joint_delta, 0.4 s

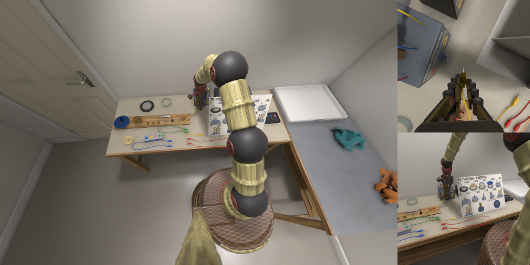R joints -10 41 13 84 0 41 74, 685 122 88, 0 0 -100, -89 -45 0, 10. Torso joints 255. Base. Camera 45 189 926, 45 -4 -89, -8 -100 0

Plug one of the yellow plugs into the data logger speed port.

R579535499460503504215490 B500500500
